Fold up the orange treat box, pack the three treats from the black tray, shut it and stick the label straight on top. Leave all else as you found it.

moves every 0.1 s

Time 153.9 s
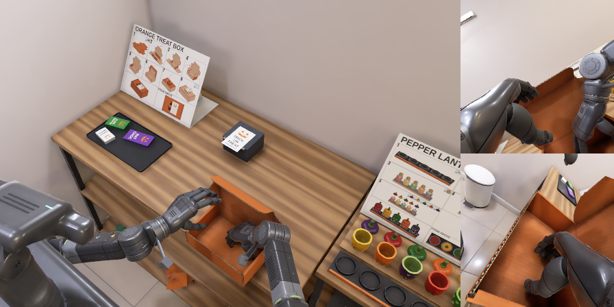C547 R509790406501600501428500570055t515512624i521583625m504581625r487582622l473585609e533729315 L486743409563565543452575455076t515499625i521408626m504408626r487408621l472406608e369754386

Rt501500501 L504518505489500516500
L505518505489500516500
Ri499493500 L505518504489499516500
L505518504489499515500
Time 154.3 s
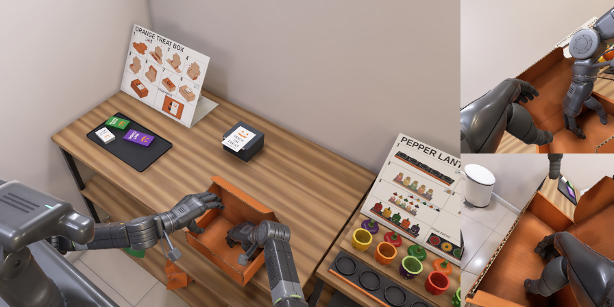C547 R509790406501600500428501570055t515512625i521583625m504581625r487582622l473585609e533729315 L487752410545584531437554444076t515499625i521408626m504408626r487408621l472406608e376751394

L506518505489499515500
Ri499492500 L506518505490499516500
Rm500501501 L506518506490500516500
L507518507489500515500
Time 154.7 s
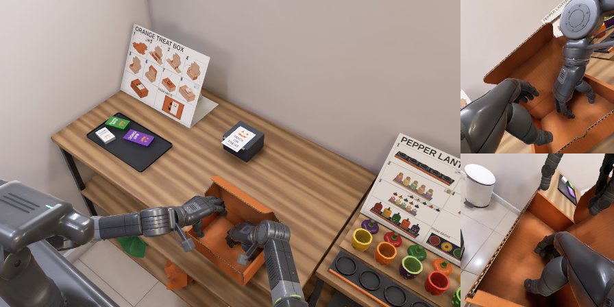C547 R509790406501600500428501570055t515512625i521583625m504581625r487582622l473585609e533729315 L488761412524595517428530437076t515499625i521408626m504408626r487408621l472406608e385749398

Rt500499499 L508518508489499515500
L510519509490499514500
Ri499491500 L512523511492499513500e523492507
L510531511494500509500
